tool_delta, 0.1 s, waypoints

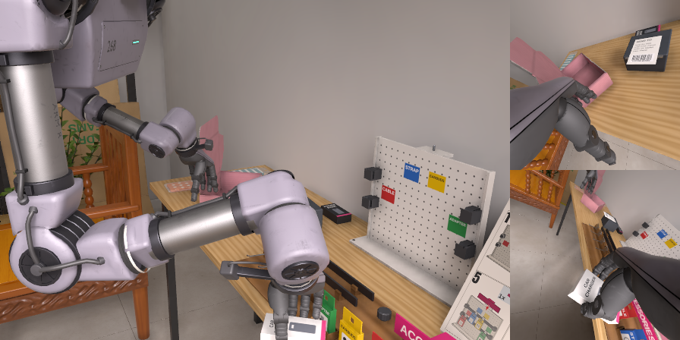R 46 448 593, 0 100 0, 14 0 99, 47, tips 16 14 124, 23 75 126, 5 75 125, -13 75 122, -33 71 109. L -141 454 1186, 1 99 -12, -34 -11 -93, 96, tips 15 11 123, 26 -104 125, 5 -104 125, -16 -105 122, -39 -100 104. Base. Camera 588, 0 31 95, 100 0 0

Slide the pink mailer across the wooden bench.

R500500500500500500485t501516498i499491498m500495498r500498500l500499500 L480521505499496495499t500500500i500501500m500500500r500500500l500500500 B500499500
